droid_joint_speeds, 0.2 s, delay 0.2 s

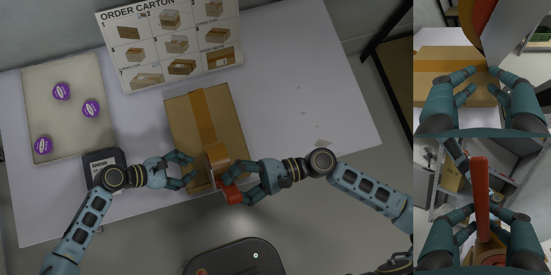R joints 3 50 -30 120 132 -45 -22, 358 -30 335, 7 100 0, 91 -6 42, 15, tips 19 -16 130, 19 15 130, -19 17 131, -19 -14 130. L joints 48 44 -74 84 126 -51 4, 458 47 187, -5 -86 -50, -100 7 -1, 20, tips 18 18 131, 19 -18 131, -19 -18 131, -19 17 131. Torso joints 792. Base. Camera 255 59 1250, 24 -8 -97, -32 -95 0

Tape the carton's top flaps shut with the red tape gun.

[-0.03, 0.02, 0.01, 0.04, 0.00, 0.02, -0.01, 1.00, 0.000, 0.000, 0.000, 0.000, 0.000, 0.000, 0.000, 0.000, 0.000, 0.000, 0.000, 0.000, -0.01, 0.03, 0.00, 0.06, -0.01, 0.02, 0.01, 0.82, 0.000, 0.000, 0.000, 0.000, 0.000, 0.000, 0.000, 0.000, 0.000, 0.000, 0.000, 0.000, -0.001, 0.006, 0.000, 0.00]
